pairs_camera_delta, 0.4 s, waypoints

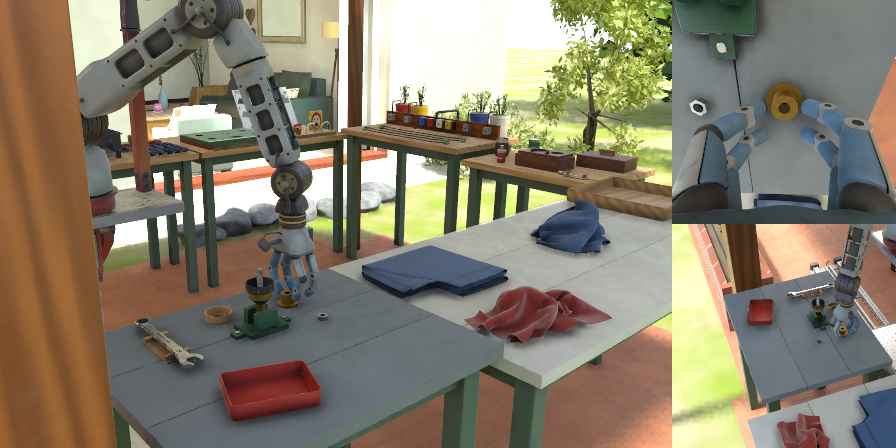R -94 146 1450, 0 96 29, -69 -21 69, 39, tips 19 -27 146, 18 28 147, -18 27 147, -18 -27 146. Camera 590, 0 -96 -29

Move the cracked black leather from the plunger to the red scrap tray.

position x=-5 y=-88 z=-41 rotation rx=+0.0 ry=+0.0 rz=-0.1 grip=+23 thumb thumb_x=+0 thumb_y=-11 thumb_z=+0 index index_x=+0 index_y=+11 index_z=+0 middle middle_x=+0 middle_y=+12 middle_z=+0 ring ring_x=+0 ring_y=-12 ring_z=+0
